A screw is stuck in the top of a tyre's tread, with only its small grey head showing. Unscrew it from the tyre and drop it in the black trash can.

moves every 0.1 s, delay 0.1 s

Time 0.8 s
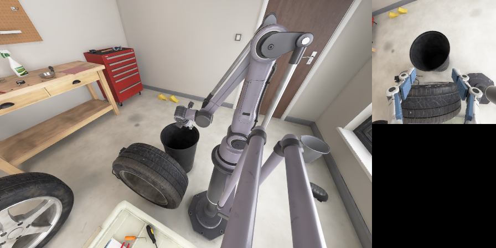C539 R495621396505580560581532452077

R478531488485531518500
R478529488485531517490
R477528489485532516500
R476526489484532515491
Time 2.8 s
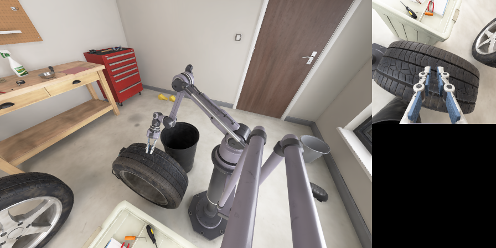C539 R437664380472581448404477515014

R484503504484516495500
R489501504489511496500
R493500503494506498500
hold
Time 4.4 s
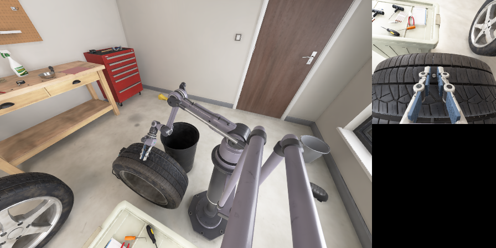C539 R426677376465570438409490540014

R500503501
R500503500
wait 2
R500500500
R500498499500500500493
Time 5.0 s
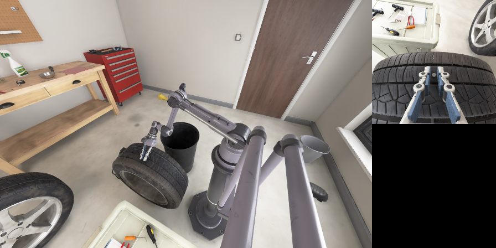C539 R426678377465570438409490540014

R500497499
R500497500
hold
hold
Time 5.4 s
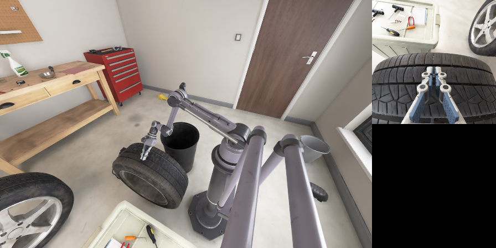C539 R426677376465570438409490540004

hold
R500501500
R500502499
hold
R499502500
R499502500
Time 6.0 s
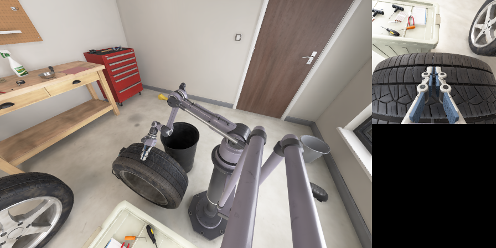C539 R426678376465570438409490540004

R499503500
hold
R500503500501500499497
hold
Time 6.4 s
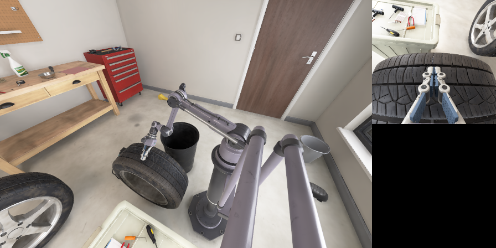C539 R426678376465570437409490540000

R500503500501500500507
hold
hold
R500504500
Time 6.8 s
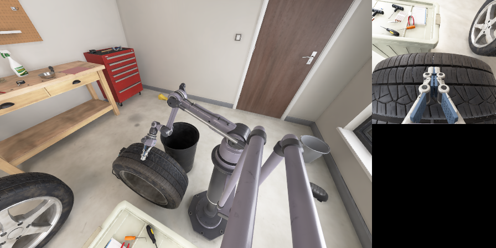C539 R426678376465570438409490539000

R500505500
R499507500
R499508500
R499509500
R499510500501500499500
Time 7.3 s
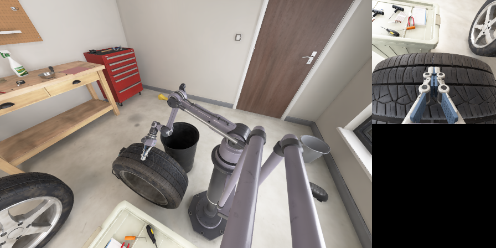C539 R426678376465570437409490539000

hold
hold
R499510500502497499500
R499510500503493499500
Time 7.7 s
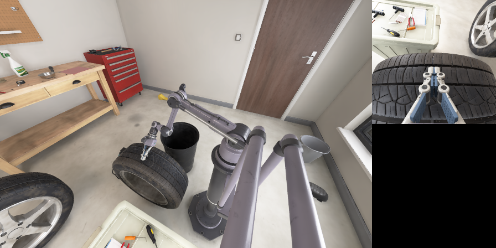C539 R426678376466569436408490539000

R499510500503491499500
R499510500503492499500
R499510500503492498500
R499510500503492498500
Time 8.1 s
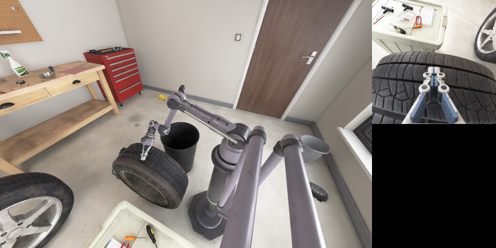C539 R426678376474570433404490527000

R499510500503492499500
R499510500503492499500
R499510500503492499500
R499510500503492499500
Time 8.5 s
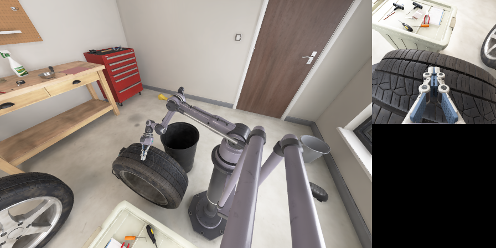C539 R425678376483571432401491514000

R499510499503492499500
R499510499503492500500
hold
hold
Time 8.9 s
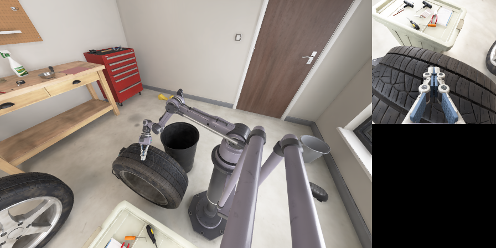C539 R425678376491572431400490502000

R500506500502500499500
R500503500502500499508
R500500500
R501498500
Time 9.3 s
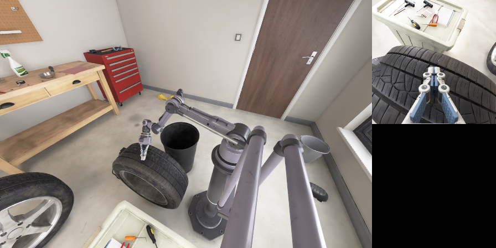C539 R425678376492572431400491502004

hold
R500499500
hold
hold
hold
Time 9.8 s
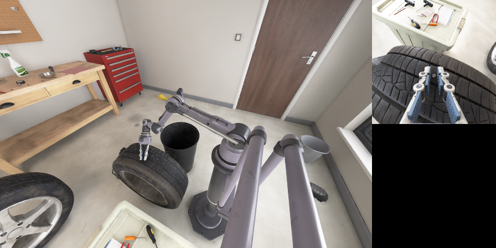C539 R426677377492573432400491502014

R500500500500500500494
hold
hold
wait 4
R500502500
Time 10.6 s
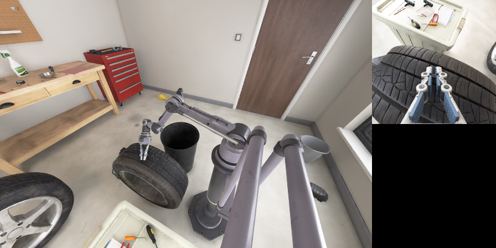C539 R426677377492573432400491502006

R500503500
R500504500
R500505500
hold
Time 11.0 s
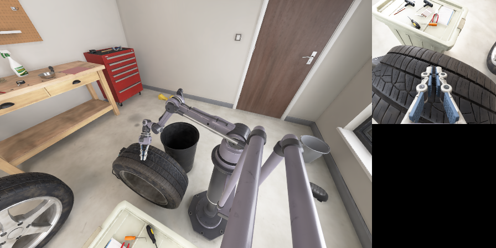C539 R426678377492573432400491502006

hold
R500504500500505500500
R500504500500510500500
R500504500500513500500
R501504500500513500500
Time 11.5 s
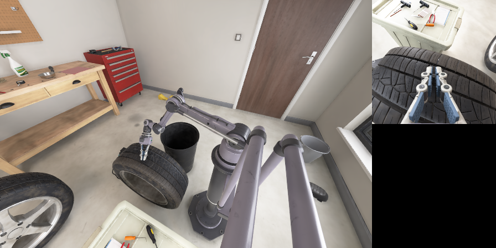C539 R426678376487572432401491509006

R501504501500513500500
R500504501500513500500
R500504501500513500500
R500504501500512500500
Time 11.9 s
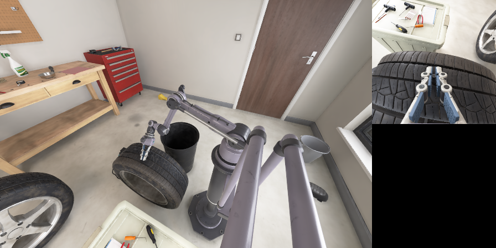C539 R426678376475571434404490526006

R500504501500508500500
hold
hold
R500505501
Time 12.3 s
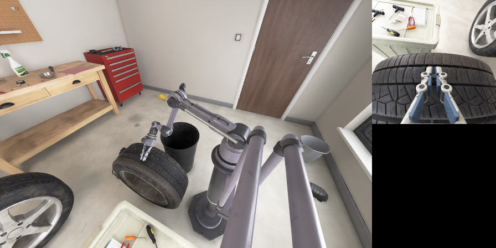C539 R426678376465570437409490539006

R500506501
R499508500
R499509500
hold
R499510500
hold
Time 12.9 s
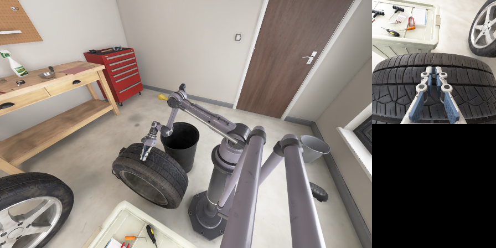C539 R426678376465569437409490539007

hold
R500510500502496499500
R500509500503492498500
R499510500503491498500
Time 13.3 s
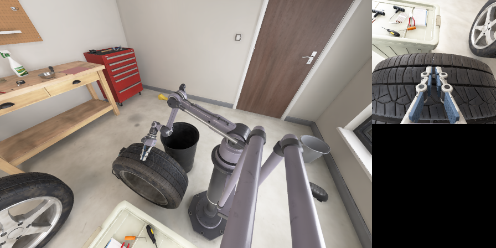C539 R426678376466569436408489537007

R499510501503491499500
R500509501503491499500
R500509501503492498500
hold
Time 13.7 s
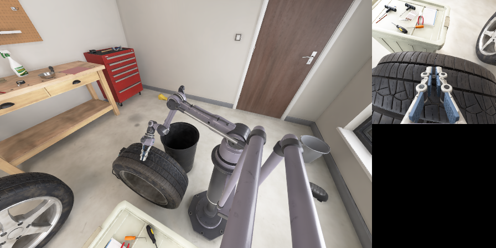C539 R426678376476570433403490523007

hold
R500506501502500500500
R501503501502501500507
R501500501502506500500
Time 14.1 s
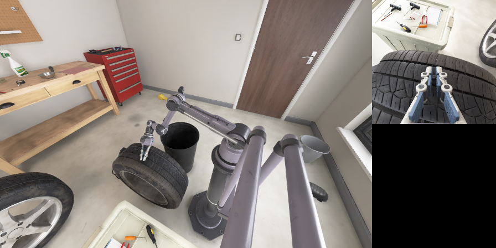C539 R426678376480571432402490519007

R501498502500511500500
R501498502499513500500
R501499501499513500500
R500500500500508500500
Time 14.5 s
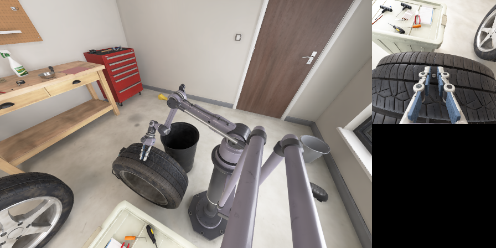C539 R426678376471571436406490532014

R500501500
hold
hold
hold
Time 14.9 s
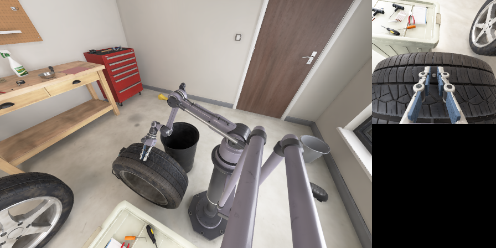C539 R426678376466571438408490539014

R500500500500500500486
hold
hold
hold
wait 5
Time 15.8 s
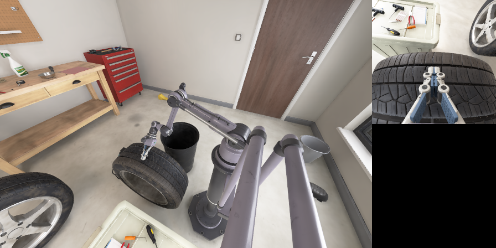C539 R426678376466570438408490539000

hold
R500502500
R500503500
R500504500
R500505500
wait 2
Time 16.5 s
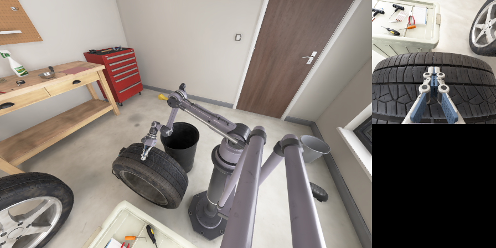C539 R426678376466570438408490539000

R499505500
R499506500
R499508501
R499509501
hold
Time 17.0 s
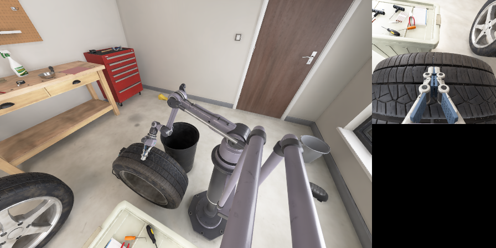C539 R426678377466569437408490539000

R499509500
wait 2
R499509500502497499500
R499509500502494499500
R499509500502493499500
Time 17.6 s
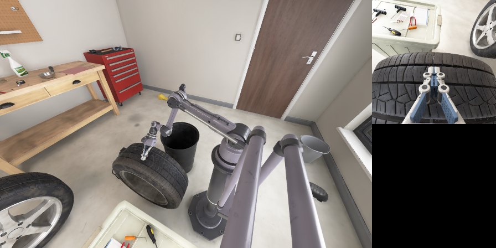C539 R426678377468569436407490536000

R499509500503493499500
R499509500503492499500
R499509500503493499500
R499509500502496499500
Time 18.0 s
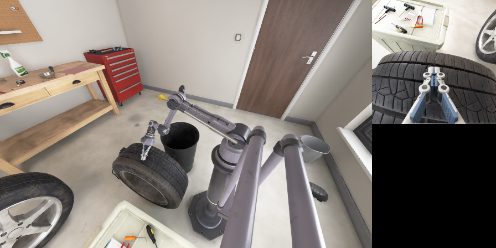C539 R426678377474570433404490527000

R499509500502498500500
hold
hold
R499509500503497499500
